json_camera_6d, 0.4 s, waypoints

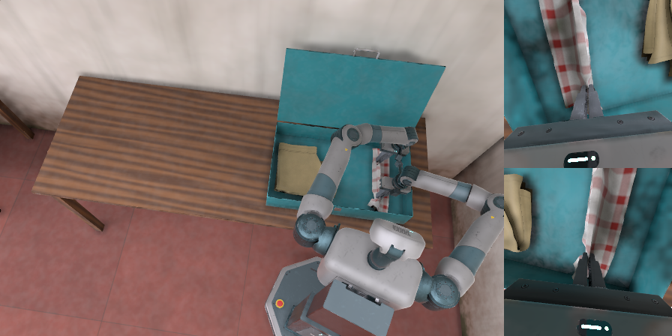R 619 134 1853, -20 39 90, 97 22 12, 4. L 646 -42 1937, -20 39 90, -97 -21 -13, 5. Base. Camera 2601, 1 -42 -91
{"right": {"position": [0.619, 0.134, 1.853], "rotation": [0.149, -0.895, 0.421, 0.968, 0.219, 0.122], "gripper": 0.004}, "left": {"position": [0.646, -0.042, 1.937], "rotation": [-0.144, 0.897, -0.418, -0.968, -0.215, -0.128], "gripper": 0.005}, "base": [0.000, 0.000, 0.000]}

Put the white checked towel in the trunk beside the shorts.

{"right": {"position": [0.572, 0.139, 1.878], "rotation": [0.150, -0.895, 0.419, 0.879, 0.315, 0.358], "gripper": 0.000}, "left": {"position": [0.598, -0.038, 1.962], "rotation": [-0.142, 0.897, -0.418, -0.880, -0.308, -0.361], "gripper": 0.006}, "base": [0.000, 0.000, 0.000]}
